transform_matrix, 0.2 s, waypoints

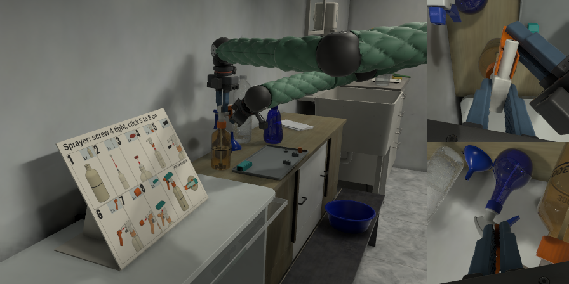R 946 294 180, 67 -53 -52, 18 79 -59, 7. L 968 350 230, 1 1 -100, -98 21 -1, 17. Base. Camera 279 1684 535, 46 -84 -28, -88 -48 0
right matrix: -0.722 0.176 0.669 0.946 -0.300 0.791 -0.533 0.294 -0.623 -0.585 -0.519 0.180; gripper: 0.007
left matrix: -0.205 -0.979 0.007 0.968 -0.979 0.205 0.008 0.350 -0.010 -0.005 -1.000 0.230; gripper: 0.017
base: 0.000 0.000 0.000

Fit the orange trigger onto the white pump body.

right matrix: -0.723 0.169 0.670 0.945 -0.313 0.785 -0.535 0.300 -0.616 -0.596 -0.515 0.182; gripper: 0.000
left matrix: -0.204 -0.979 0.001 0.966 -0.979 0.204 -0.006 0.343 0.006 -0.002 -1.000 0.229; gripper: 0.000
base: 0.000 0.000 0.001
